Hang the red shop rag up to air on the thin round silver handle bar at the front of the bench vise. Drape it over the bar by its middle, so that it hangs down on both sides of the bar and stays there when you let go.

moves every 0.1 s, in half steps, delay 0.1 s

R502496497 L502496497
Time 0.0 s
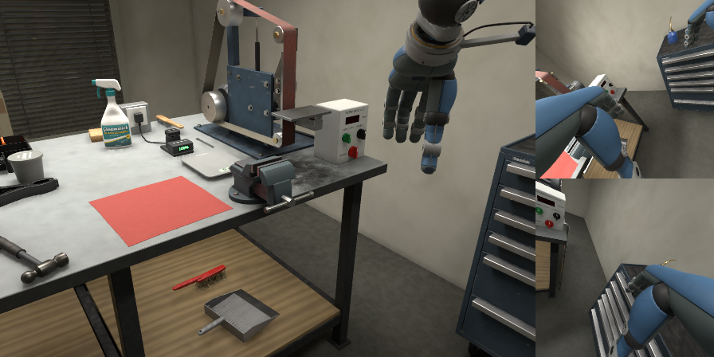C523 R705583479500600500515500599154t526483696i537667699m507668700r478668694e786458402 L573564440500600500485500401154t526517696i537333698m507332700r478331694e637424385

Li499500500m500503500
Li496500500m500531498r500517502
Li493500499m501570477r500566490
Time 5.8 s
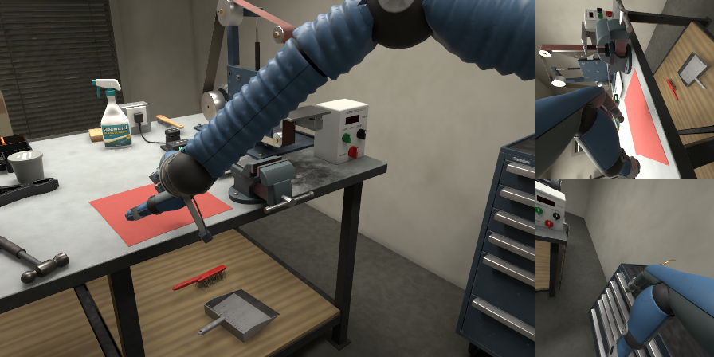C523 R705583479500600500515500599154t526483696i537667699m507668700r478668694e787458402 L426608462423554534460501408068t527489698i526362700m510430620r482436607e541497387

L489554510
L491546506
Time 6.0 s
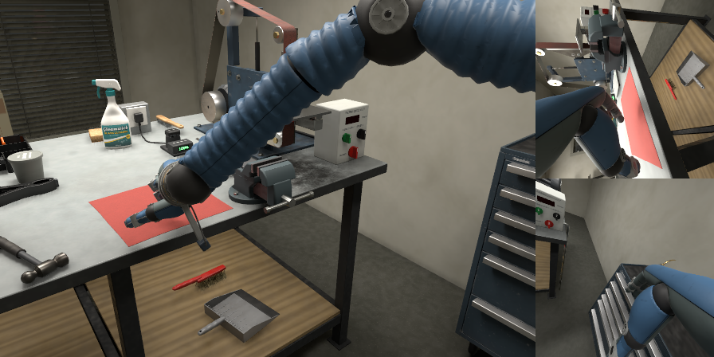C523 R705583479500600500515500599154t526483696i537667699m507668700r478668694e787458402 L424613464423554534461501408068t527489698i526362700m510430620r482436607e539503385

L498538503
L500528500
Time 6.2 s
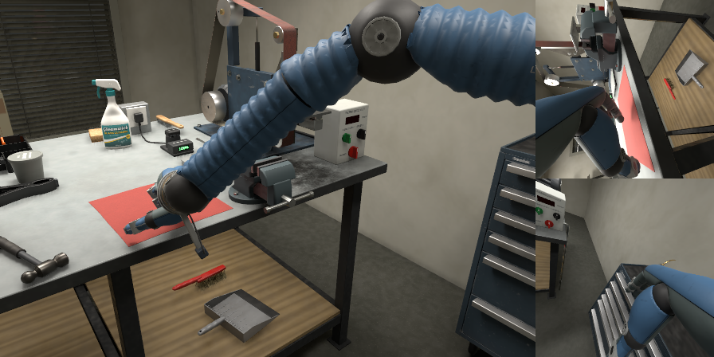C523 R705582479500600500515500599154t526483696i537667699m507668700r478668694e787458402 L423618465422553534461501408068t527489698i526362700m510430620r482436607e537508384

L504520498
L507512497
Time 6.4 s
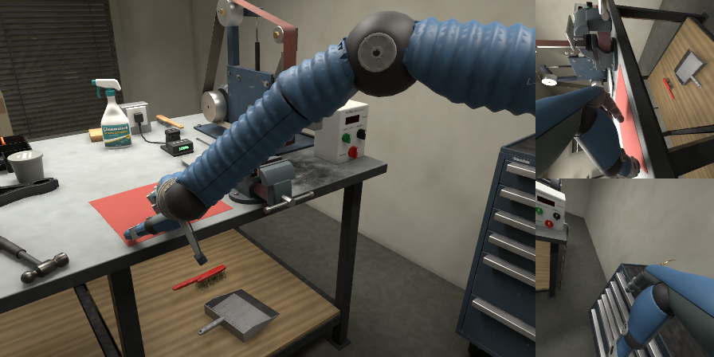C523 R705583479500600500515500599154t526483696i537667699m507668700r478668694e787458402 L422622465422553534461501408068t527489698i526362700m510430620r482436607e536512383

hold
L508500495
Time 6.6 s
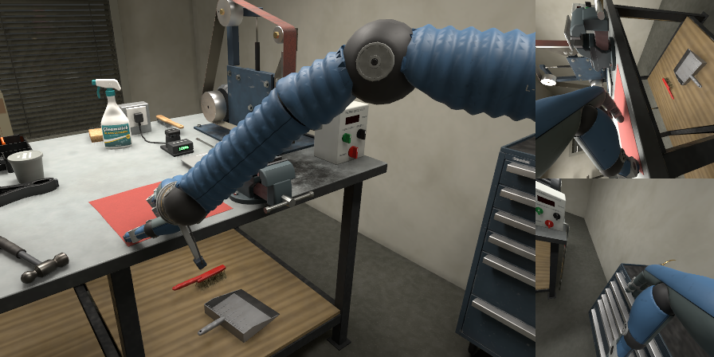C523 R705582479500600500515500599154t526483696i537667699m507668700r478668694e787458402 L422623465422553534461501408068t525489697i526362700m510430620r482436607e536514382

Lt503500501
hold
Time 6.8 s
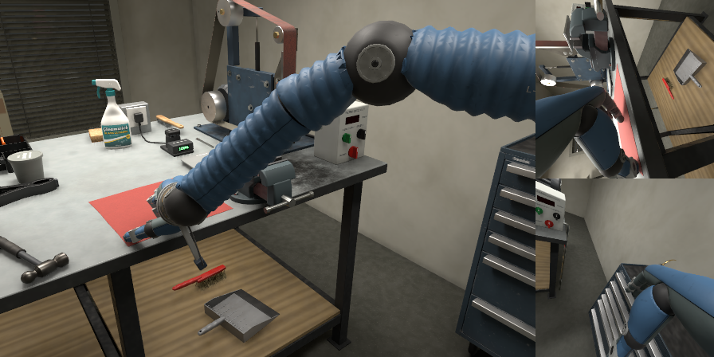C523 R705582479500600500515500599154t526483696i537667699m507668700r478668694e787458402 L422623465422553534461501408068t524489697i526362700m510430620r482436607e535514382

hold
Lt504499501
Lt503496500i500505500
hold
